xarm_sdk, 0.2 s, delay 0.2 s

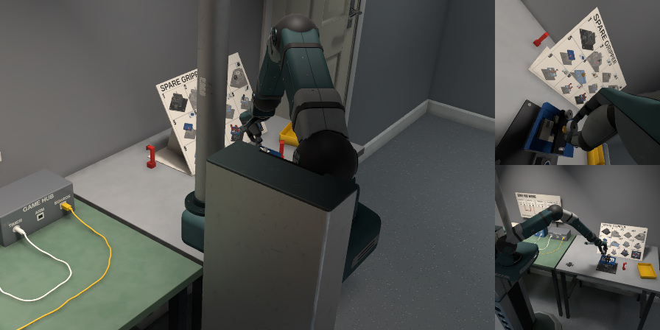R 561 489 147, 31 -9 -95, 39 92 4, 10, tips 15 28 124, 16 62 126, 6 44 64. Base. Camera -867 -459 1017, 72 49 -49, 59 -81 6
arm.set_servo_cartesian([561.1, 489.3, 147.2, 177.7, 18.9, 156.2])
arm.set_gripper_position(89)
arm.move_thumb(15.0, 28.4, 124.4)
arm.move_index(15.7, 62.4, 125.6)
arm.move_middle(6.5, 44.4, 64.3)
base.move(0.0, 0.0, 0.0)

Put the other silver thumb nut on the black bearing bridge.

arm.set_servo_cartesian([589.3, 461.2, 128.4, 177.3, 19.1, 152.9])
arm.set_gripper_position(0)
arm.move_thumb(14.9, 33.7, 123.2)
arm.move_index(16.5, 56.3, 124.1)
arm.move_middle(6.8, 44.4, 65.9)
